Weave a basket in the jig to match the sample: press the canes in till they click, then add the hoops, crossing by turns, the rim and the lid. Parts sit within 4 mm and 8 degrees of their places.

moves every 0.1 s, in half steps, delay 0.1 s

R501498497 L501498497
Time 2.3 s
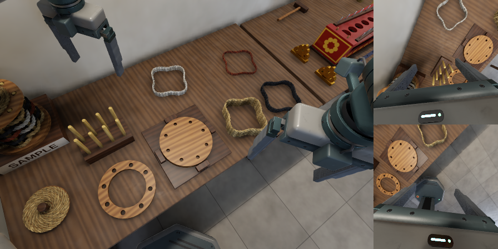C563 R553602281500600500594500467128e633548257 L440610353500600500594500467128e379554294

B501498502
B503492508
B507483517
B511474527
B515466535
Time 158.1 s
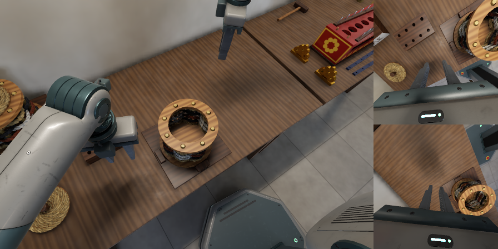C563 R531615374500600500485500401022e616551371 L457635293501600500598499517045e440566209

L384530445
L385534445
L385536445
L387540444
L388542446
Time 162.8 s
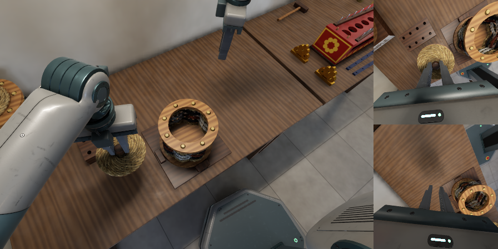C563 R531615374500600500485500401022e616551371 L461627299499600500598501519025e440561215

L618472560e515452605
L620476560e521454609
L620482560e526460612
L620492560e532464616
L618502559
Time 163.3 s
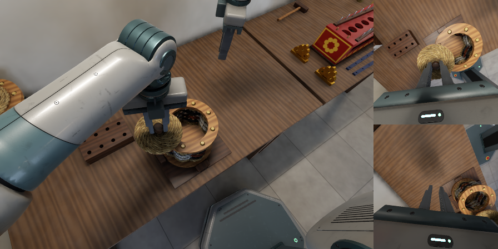C563 R531615374500600500485500401022e616551371 L486622312499600500598501519025e443551237

L605512552
L587516542
L553512526
L527506510
L509500501
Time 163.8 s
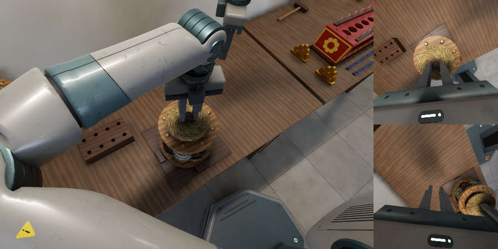C563 R531615374500600500485500401022e616550371 L505625322499600500598501519025e450547258

hold
hold
L502504499
L504512499
L504520499
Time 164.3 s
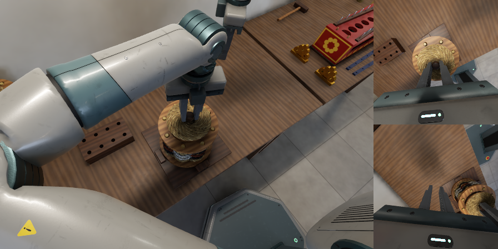C563 R531615374500600500485500401022e616550371 L505626322500600500598500519025e450547258

L504522499
L502522499
L502522499
L502516499
hold
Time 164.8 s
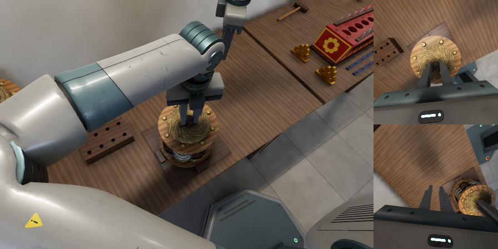C563 R531615374500600500485500401022e616550371 L505631322500600500598500519025e449550259

hold
hold
L502502499
L502500499500500500520
hold
hold
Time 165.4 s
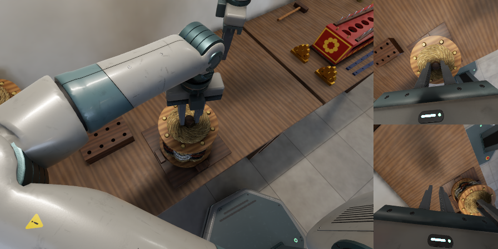C563 R531615374500600500485500401022e616551371 L505631322500600500598500519045e449550259

L503496497
L503492497
L504476499
L497454499e504478492
L473430497e499470473
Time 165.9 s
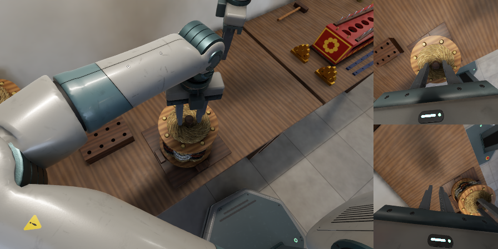C563 R531615374500600500485500401022e616550371 L505629322500600500598500519045e449550259

L444418490e490472448
L410422485e482484430
L392436481
L394460482
L410480485498500501500
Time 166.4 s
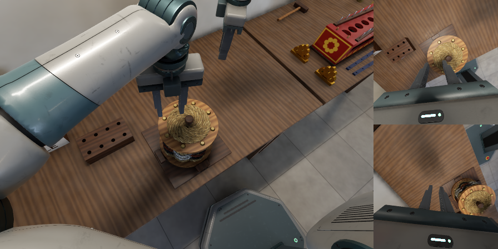C563 R531615374500600500485500401022e616550371 L489614319500600500598500519045e447545247

L446494491
L475498496
hold
hold
hold
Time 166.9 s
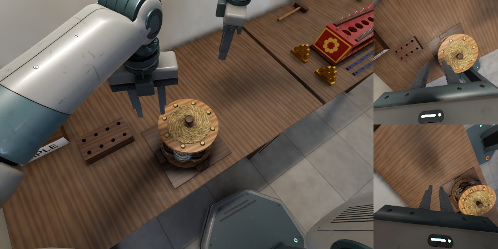C563 R531615374500600500485500401022e616550371 L479613318500600500598500518045e445547241

hold
hold
hold
hold
hold
hold
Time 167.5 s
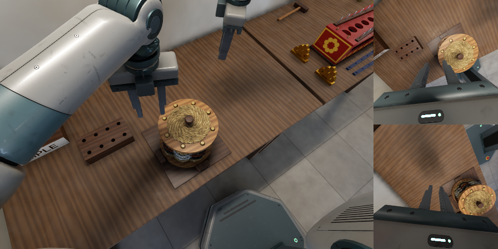C563 R531615374500600500485500401022e616550371 L479613318500600500598500519045e445547241

hold
hold
hold
hold
hold
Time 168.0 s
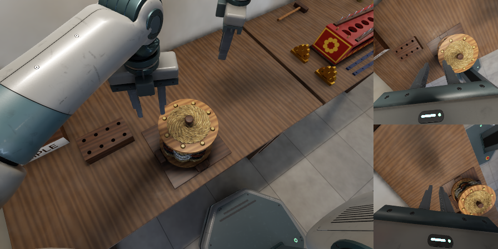C563 R531615374500600500485500401022e616550371 L479613318500600500598500519045e445547241

done
